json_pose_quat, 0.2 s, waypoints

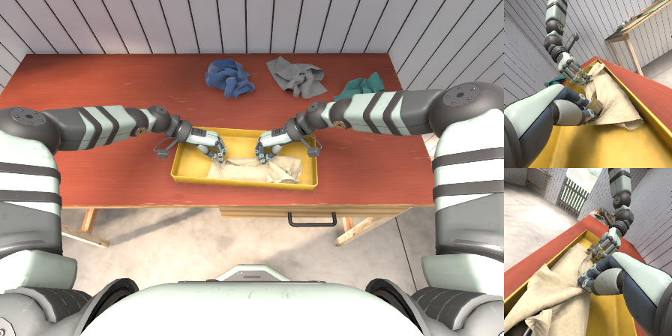R 470 -37 899, -29 20 -94, 15 97 17, 0, tips 9 40 103, 17 41 104, 2 49 108, -11 44 102. L 483 104 884, -28 -31 -91, -14 95 -28, 0, tips 12 -42 103, 18 -48 106, 3 -44 105, -11 -45 103. Base. Head 0 62. Camera 120 1 1516, 47 0 -88, 0 -100 0
{"right": {"position": [0.470, -0.037, 0.899], "rotation": [0.152, -0.061, -0.982, -0.095], "gripper": 0.000, "thumb": [0.009, 0.040, 0.103], "index": [0.017, 0.041, 0.104], "middle": [0.002, 0.049, 0.108], "ring": [-0.011, 0.044, 0.102]}, "left": {"position": [0.483, 0.104, 0.884], "rotation": [0.149, 0.048, -0.976, 0.152], "gripper": 0.000, "thumb": [0.012, -0.042, 0.103], "index": [0.018, -0.048, 0.106], "middle": [0.003, -0.044, 0.105], "ring": [-0.011, -0.045, 0.103]}, "base": [0.000, 0.000, 0.000], "head": [0.001, 1.082]}

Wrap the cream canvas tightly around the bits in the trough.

{"right": {"position": [0.471, -0.037, 0.899], "gripper": 0.024, "thumb": [0.013, 0.019, 0.104], "index": [0.018, 0.057, 0.106], "middle": [0.003, 0.060, 0.106], "ring": [-0.012, 0.056, 0.102]}, "left": {"position": [0.485, 0.104, 0.883], "gripper": 0.022, "thumb": [0.013, -0.019, 0.104], "index": [0.017, -0.059, 0.105], "middle": [0.003, -0.055, 0.105], "ring": [-0.010, -0.054, 0.103]}, "head": [0.004, 1.080]}
